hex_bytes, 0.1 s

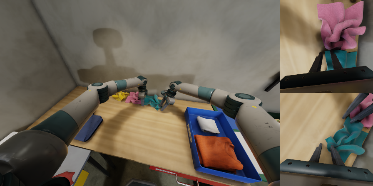R 193 651 553, -26 96 4, -17 -9 98, 37. L 29 664 615, 6 100 0, 17 -1 99, 33. Base. Camera 680, 0 65 76, 100 0 0

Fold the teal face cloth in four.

80380D809800800800FFF7FD7F7803800800800FF1800800800
